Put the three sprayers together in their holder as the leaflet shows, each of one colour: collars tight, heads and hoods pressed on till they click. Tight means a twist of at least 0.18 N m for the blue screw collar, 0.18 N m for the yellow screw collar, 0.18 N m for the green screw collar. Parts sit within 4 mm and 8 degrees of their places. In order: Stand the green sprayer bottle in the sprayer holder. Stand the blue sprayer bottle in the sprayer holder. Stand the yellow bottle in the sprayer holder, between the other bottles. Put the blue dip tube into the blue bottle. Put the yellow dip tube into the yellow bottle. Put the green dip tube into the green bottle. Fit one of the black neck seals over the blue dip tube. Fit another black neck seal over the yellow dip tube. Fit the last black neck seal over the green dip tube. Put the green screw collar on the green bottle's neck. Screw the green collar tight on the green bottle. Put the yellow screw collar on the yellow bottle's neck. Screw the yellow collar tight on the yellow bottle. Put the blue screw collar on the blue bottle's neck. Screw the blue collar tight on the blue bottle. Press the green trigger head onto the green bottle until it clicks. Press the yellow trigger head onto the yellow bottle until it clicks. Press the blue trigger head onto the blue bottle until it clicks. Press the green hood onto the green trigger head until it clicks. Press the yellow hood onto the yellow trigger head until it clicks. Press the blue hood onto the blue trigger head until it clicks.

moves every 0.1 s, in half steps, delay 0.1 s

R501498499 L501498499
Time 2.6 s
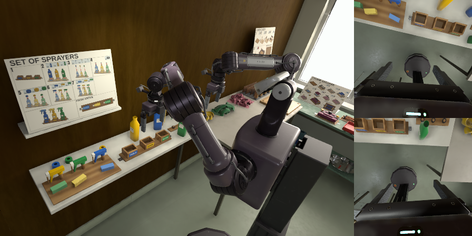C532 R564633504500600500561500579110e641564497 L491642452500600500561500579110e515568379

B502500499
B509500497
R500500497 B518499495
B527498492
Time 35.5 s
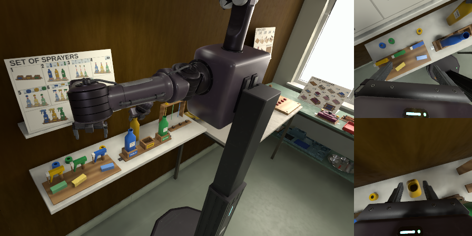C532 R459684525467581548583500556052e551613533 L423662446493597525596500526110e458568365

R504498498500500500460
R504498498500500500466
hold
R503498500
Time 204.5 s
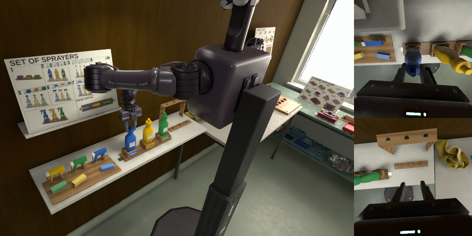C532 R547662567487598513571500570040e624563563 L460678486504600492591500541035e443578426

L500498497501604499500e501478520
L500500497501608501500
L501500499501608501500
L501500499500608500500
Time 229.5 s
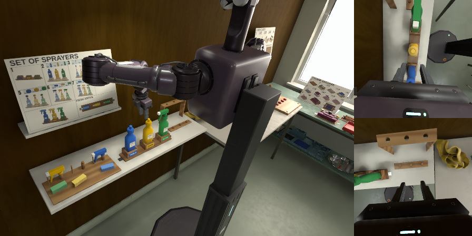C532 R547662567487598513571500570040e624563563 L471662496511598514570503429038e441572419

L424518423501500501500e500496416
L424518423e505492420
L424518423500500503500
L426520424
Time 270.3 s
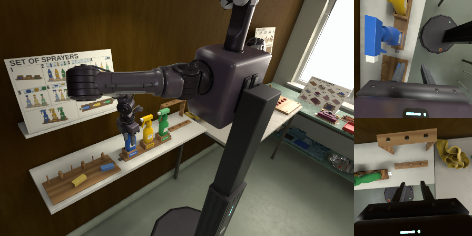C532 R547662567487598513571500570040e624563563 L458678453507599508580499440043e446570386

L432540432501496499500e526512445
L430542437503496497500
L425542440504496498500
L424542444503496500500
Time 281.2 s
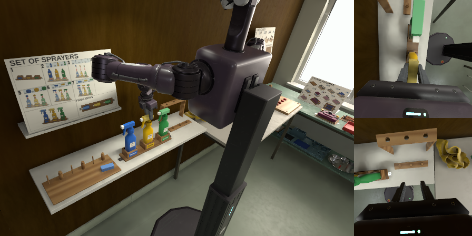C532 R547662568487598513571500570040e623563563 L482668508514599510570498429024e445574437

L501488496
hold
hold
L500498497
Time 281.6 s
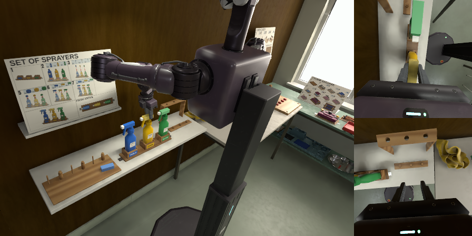C532 R547662567487598513571500570040e624563563 L483666508514599510570498429024e445573437

hold
hold
L500502497
L500504497
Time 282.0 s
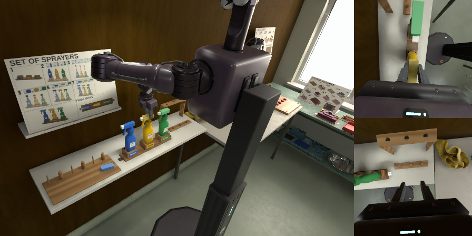C532 R547662567487598513571500570040e624563563 L482667508514599510570498429024e445573437

L501506496
L501504496500500500516
L500502497
hold
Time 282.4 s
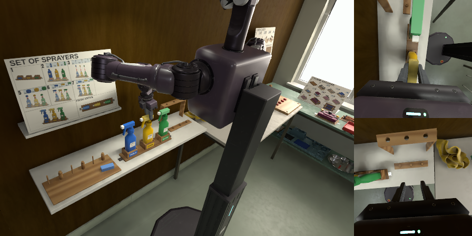C532 R547662567487598513571500570040e624563563 L482668508514599510570498429024e445574437

hold
hold
hold
L501496496
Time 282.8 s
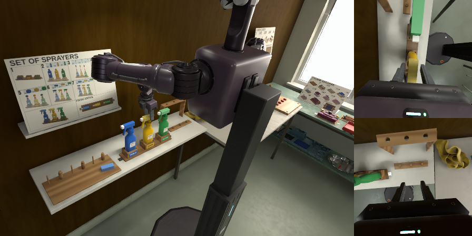C532 R547662567487598513571500570040e624563563 L482668508514599510570498429040e445574437

L501484496
L498470490
L491458468499502501500
L486452441497506503500
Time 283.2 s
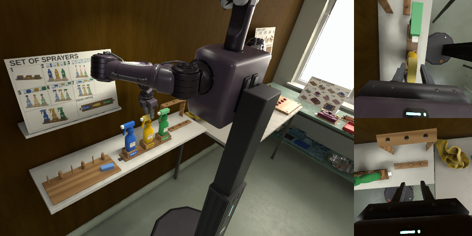C532 R547662568487598513571500570040e624563563 L482662505513599510570498428040e444571434

L479466416497508503500
L470488400496510504503e486482420
L460506396496510504500e489488414
L454516402496508504500
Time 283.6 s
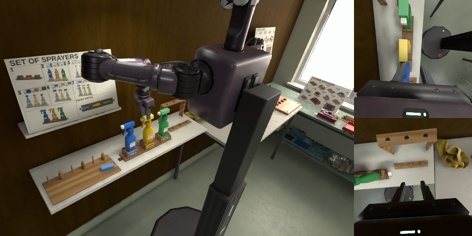C532 R547662567487598513571500570040e624563563 L475658485511599507565498424040e441567416

L447528409497508506500
L442536415497508506500
L435542422496508504500
L431548430495508506500
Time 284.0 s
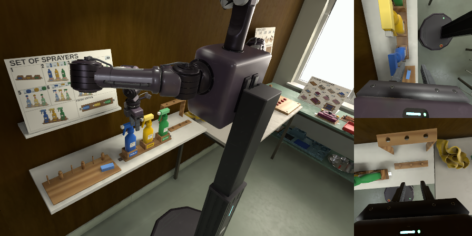C532 R547662567487598513571500570040e624563563 L464664469508600504561499420043e443569397

L429556441497506506500e510508463
L430564450497506506500e506508478
L430570458497508506500
L435578468497508506500
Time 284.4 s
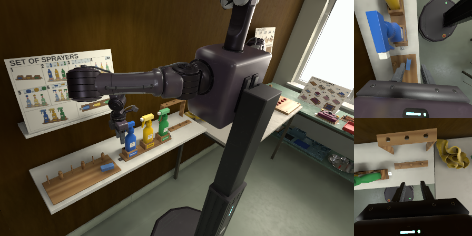C532 R547662567487598513571500570040e623563563 L449678456504600501556499417043e444572391

L442584477497506506500
L451590483499504504500
L464592489500504503500
L478588494e497536545
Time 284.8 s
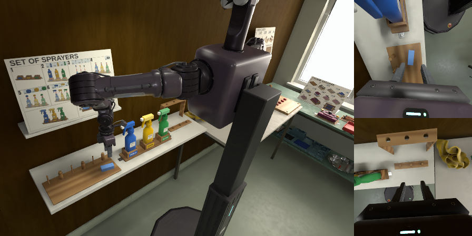C532 R547662567487598513571500570040e624563563 L436697452501600499552499415043e444579398

L490566499500502503500
L497540500
L501518499
L501504499
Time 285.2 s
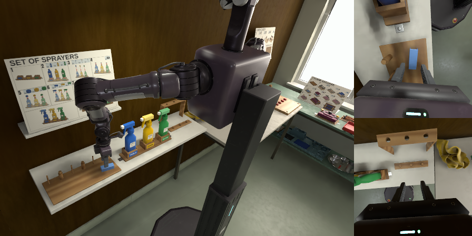C532 R547662567487598513571500570040e624563563 L434710451500600499551499414043e444584403

hold
hold
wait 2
L503498500
hold
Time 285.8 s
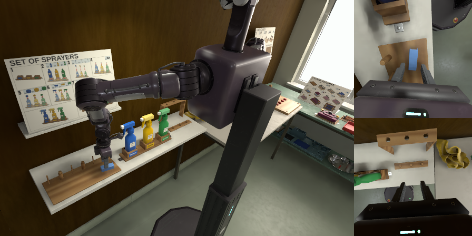C532 R547662567487598513571500570040e624563563 L434710452500600499551499414043e444584403

L503498500
hold
hold
hold
L503508500501498501500
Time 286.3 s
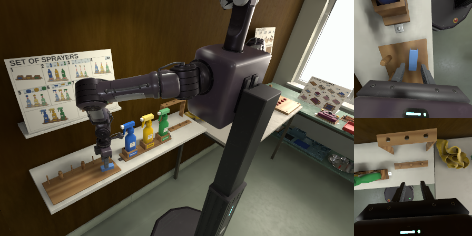C532 R547662567487598513571500570040e624563563 L434710452500600499551499414043e444584403

L503518500
L503528500
L501530499500498500500
L503526500
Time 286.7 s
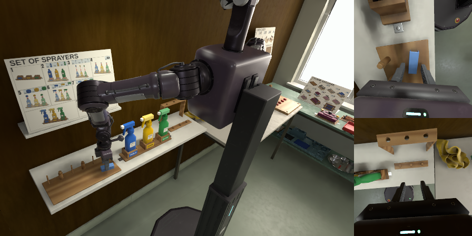C532 R547662567487598513571500570040e624563563 L434717452500600500553500415043e444588406

L500518500501500501460
L501508499501500501460
L501500499500500500460
L501498499
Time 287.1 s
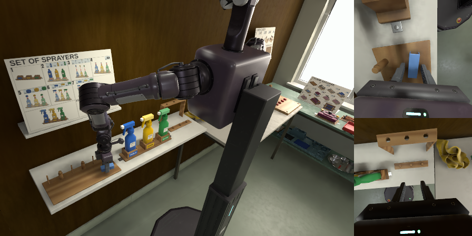C532 R547662567487598513571500570040e624563563 L434719452500600500553500415041e445589407

hold
L501500499500500500466
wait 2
L501496499
L501484499
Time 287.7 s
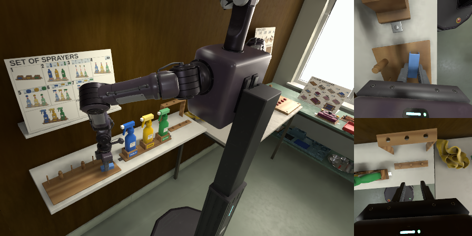C532 R547662567487598513571500570040e624563563 L434719452500600500553500415024e444589407

L501464499
L503438500500504500500
L503416500500508500500
L504402504500516500500e494446471
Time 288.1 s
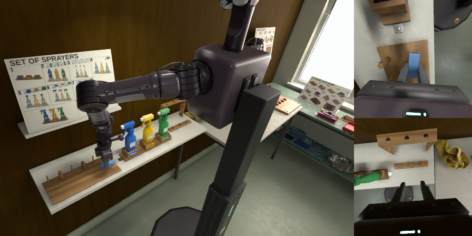C532 R547662567487598513571500570040e624563563 L435709452500600500551500414024e444582401

L507398507500526500500e497448473
L509396511499542499500e499450477
L511394515499556499500
L515396522499570499500
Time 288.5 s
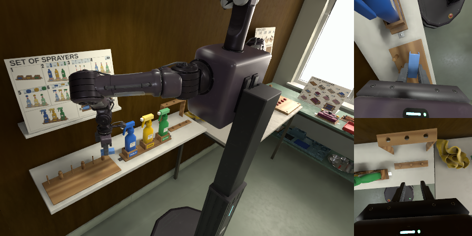C532 R547662567487598513571500570040e624563563 L436683455500600501522501402024e444571394

L520402529500584500500
L523412534499592501500
L524422538499594501500e494464530
L528438544499596499500e492464541
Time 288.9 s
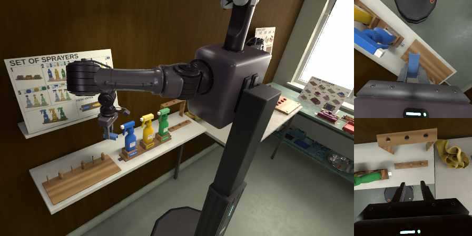C532 R547662567487598513571500570040e624563563 L440664463499600501456500410024e443563395

L529450545499596499500e492468547
L529462545500594500500e495474553
L528472544500594500500
L526482543500596500500
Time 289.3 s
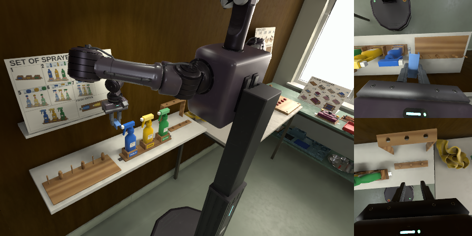C532 R547662567487598513571500570040e624564563 L446656472500600500411500454024e442557405

L525488541500596500500
L523498537500594500500e500486551
L523506534500594500500e502484551
L520514529500590500500e504490549
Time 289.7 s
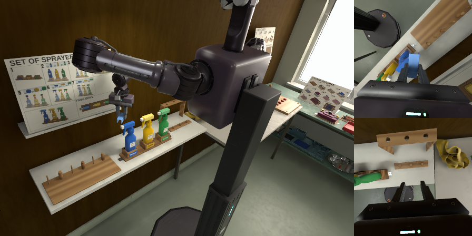C532 R547662567487598513571500570040e624563563 L451655482500600500406500533024e442553416

L514518523501578501500e503496538
L509522514503552500500
L504520504501526499500
L503514500500512500500
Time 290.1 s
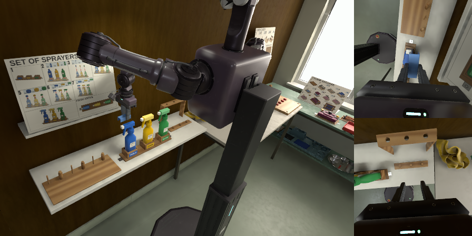C532 R547662567487598513571500570040e624563563 L453659486500600500426500568024e443554421

L501506499
L501502499500502500500
hold
L501500499
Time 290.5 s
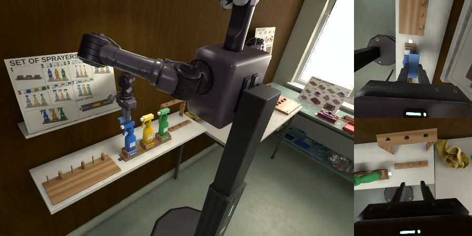C532 R547662567487598513571500570040e624563563 L454660486500600500429500571024e443554422

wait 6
L501498496
L500498494
hold
hold
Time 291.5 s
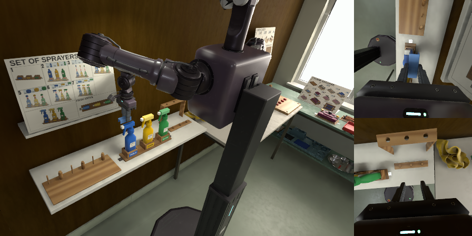C532 R547662567487598513571500570040e624563563 L454660486500600500429500571024e443554422

hold
L508500497
L517502496503500500500
L522502496
L522502496504500498500
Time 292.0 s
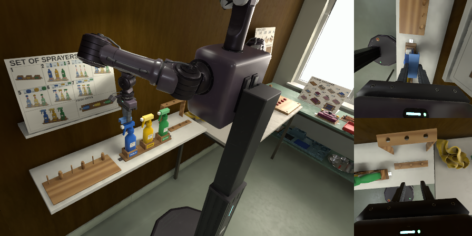C532 R547662567487598513571500570040e624563563 L456661486500600501429499571024e443554422

L522502496
L517502496
L508504497
L503508497
